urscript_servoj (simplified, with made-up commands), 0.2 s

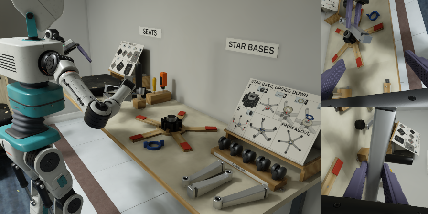R joints -22 61 12 127 -84 34 -119, 456 -223 245, 64 67 -36, 34 17 92, 30. L joints 49 40 -21 135 93 -90 144, 353 61 360, 17 -72 -67, -88 19 -43, 128. Torso joints 390. Base. Camera -556 -1269 692, 73 58 -35, 63 -78 1
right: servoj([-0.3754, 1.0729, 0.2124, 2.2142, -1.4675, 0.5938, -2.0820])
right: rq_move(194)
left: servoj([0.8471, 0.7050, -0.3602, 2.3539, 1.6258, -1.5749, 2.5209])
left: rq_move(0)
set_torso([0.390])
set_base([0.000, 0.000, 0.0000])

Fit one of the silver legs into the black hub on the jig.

right: servoj([-0.1428, 1.0546, -0.0584, 2.1775, -1.5055, 0.5592, -2.0911])
right: rq_move(214)
left: servoj([0.8454, 0.7056, -0.3588, 2.3542, 1.6270, -1.5741, 2.5197])
